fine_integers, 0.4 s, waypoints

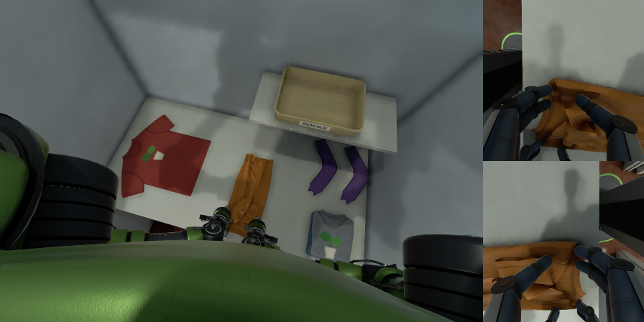R 175 -19 36, 5 5 -100, -99 13 -4, 32, tips 0 -25 146, 12 24 147, -12 24 147. L 193 98 35, 4 -6 -100, 100 0 4, 33, tips 0 26 145, 12 -24 146, -12 -25 146. Base. Camera 88 11 967, 39 7 -92, 19 -98 0
17534,-1943,3559,-20252,23083,66,3227,0,-2512,14573,1151,2428,14668,-1152,2422,14676,19331,9796,3497,21780,21646,-154,3297,0,2553,14519,1151,-2444,14645,-1152,-2463,14615,0,0,0

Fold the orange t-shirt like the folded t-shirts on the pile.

17531,-1938,2071,-20254,23083,68,3274,0,-2539,14579,1152,2452,14709,-1152,2473,14696,19480,9889,2090,21781,21649,-151,3313,0,2581,14526,1152,-2388,14662,-1151,-2488,14616,-5,-1,0
